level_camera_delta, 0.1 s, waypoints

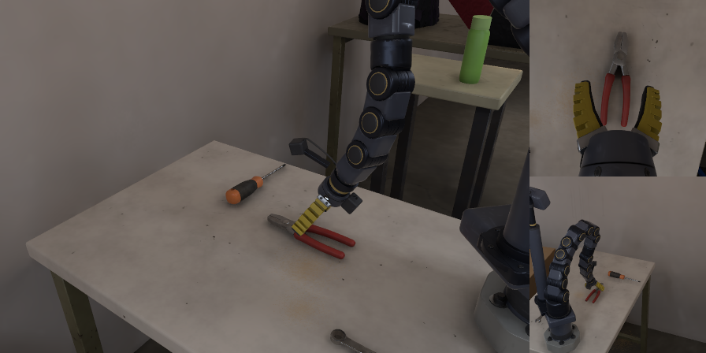R 80 474 679, -41 86 29, 58 0 81, 65. Camera 526, -1 50 87, 100 1 0

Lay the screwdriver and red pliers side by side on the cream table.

R499485502500500500499
